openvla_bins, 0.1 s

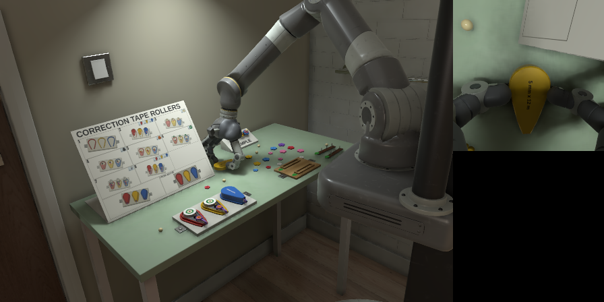R -17 50 1293, -13 95 29, -77 -28 57, 39, tips 0 -32 158, 30 112 167, 0 31 160, -30 112 167. Base. Camera 569, -7 -92 -39

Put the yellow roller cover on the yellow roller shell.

127 118 122 129 139 133 41 128 128 128 128 126 129 128 128 128 128 128 128 128 128 128
